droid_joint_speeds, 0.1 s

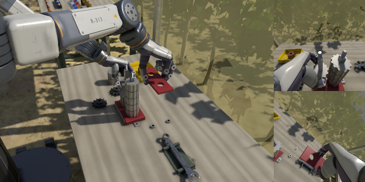R joints 115 73 -121 111 63 -57 44, 551 -392 303, 0 -14 -99, 100 0 0, 45, tips 15 16 124, 23 76 126, 6 76 125, -10 43 56, -22 41 51. L joints 39 2 -67 88 1 -69 99, 542 -165 137, 14 -53 -83, -97 -26 1, 50, tips 15 -13 125, 24 -77 126, 6 -78 125, -10 -42 56, -22 -41 51. Torso joints 765. Base. Camera 274 -877 677, 32 73 -61, 92 -40 1

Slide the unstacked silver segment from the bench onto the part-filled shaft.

[0.01, 0.00, 0.01, 0.00, 0.02, -0.01, -0.01, 0.69, 0.000, 0.000, 0.000, 0.000, 0.000, 0.000, 0.000, 0.000, 0.000, 0.000, 0.000, 0.000, 0.000, 0.000, 0.000, -0.05, 0.00, -0.04, -0.12, -0.07, 0.14, 0.05, 0.63, 0.000, 0.000, 0.000, 0.000, 0.000, 0.000, 0.000, 0.000, 0.000, 0.000, 0.000, 0.000, 0.000, 0.000, 0.000, -0.008, 0.000, 0.000, 0.00]
